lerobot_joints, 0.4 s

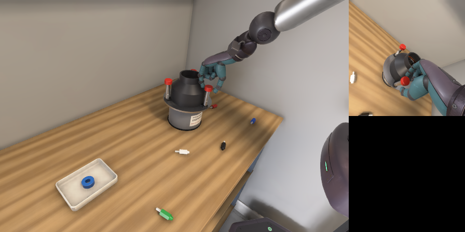R joints 13 16 11 118 -26 11 26, 522 -22 193, 0 -2 -100, 99 -10 0, 21, tips 14 22 124, 15 72 125, 6 43 73, -10 40 65, -21 39 58. Torso joints 708. Base. Camera 311 544 483, 42 -70 -58, -82 -56 8
{"j1.pos": 13.1, "j2.pos": 15.7, "j3.pos": 10.5, "j4.pos": 117.9, "j5.pos": -26.1, "j6.pos": 10.8, "j7.pos": 25.7, "grip.pos": 22, "thumb_x.pos": 14.5, "thumb_y.pos": 22.1, "thumb_z.pos": 123.9, "index_x.pos": 14.9, "index_y.pos": 72.4, "index_z.pos": 125.1, "middle_x.pos": 6.4, "middle_y.pos": 43.4, "middle_z.pos": 72.8, "ring_x.pos": -10.0, "ring_y.pos": 39.7, "ring_z.pos": 64.6, "little_x.pos": -21.1, "little_y.pos": 38.8, "little_z.pos": 58.0, "t1.pos": 708.5, "forward.pos": 0.0, "left.pos": 0.0, "turn_left.pos": 0.0}

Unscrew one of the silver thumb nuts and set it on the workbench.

{"j1.pos": -18.9, "j2.pos": 17.0, "j3.pos": -17.5, "j4.pos": 116.6, "j5.pos": -45.4, "j6.pos": 20.5, "j7.pos": 71.0, "grip.pos": 22, "thumb_x.pos": 14.5, "thumb_y.pos": 21.3, "thumb_z.pos": 124.0, "index_x.pos": 14.8, "index_y.pos": 72.0, "index_z.pos": 125.1, "middle_x.pos": 6.4, "middle_y.pos": 43.9, "middle_z.pos": 74.1, "ring_x.pos": -10.1, "ring_y.pos": 39.4, "ring_z.pos": 65.0, "little_x.pos": -20.6, "little_y.pos": 38.9, "little_z.pos": 58.4, "t1.pos": 708.4, "forward.pos": 0.0, "left.pos": -0.2, "turn_left.pos": 0.0}
